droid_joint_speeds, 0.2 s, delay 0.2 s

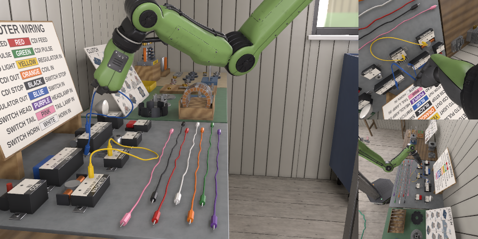R joints 24 29 92 -94 -73, 528 -470 204, -2 -88 -47, 56 38 -74, 0, tips 15 41 126, 17 51 126, 6 44 64, -10 41 57. Torso joints 817. Base. Camera 848 295 358, -56 -78 -28, -81 58 0

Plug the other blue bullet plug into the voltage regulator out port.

[-0.09, 0.06, 0.28, -0.15, -0.34, 1.00, 0.000, 0.000, 0.000, 0.000, 0.000, 0.000, 0.000, 0.000, 0.000, 0.000, 0.000, 0.000, 0.000, 0.000, 0.000, 0.00]
